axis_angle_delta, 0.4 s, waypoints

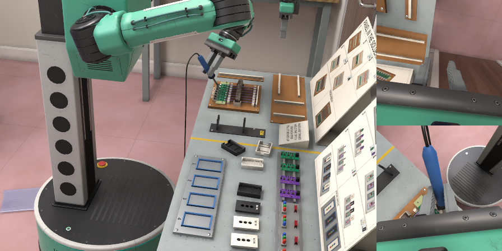R 381 -28 885, -41 -51 -76, -78 62 1, 16. L 618 257 933, 0 0 -100, 0 100 0, 32. Base. Camera 543 -1580 1621, -12 85 -52, 99 16 3

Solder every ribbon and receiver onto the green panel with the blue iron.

right position: -0.1 -1.7 0.3; rotation: -0.79 0.61 -0.06 0.2; gripper: 0.8
left position: 0.0 0.0 0.0
base: 0.0 0.0 0.0
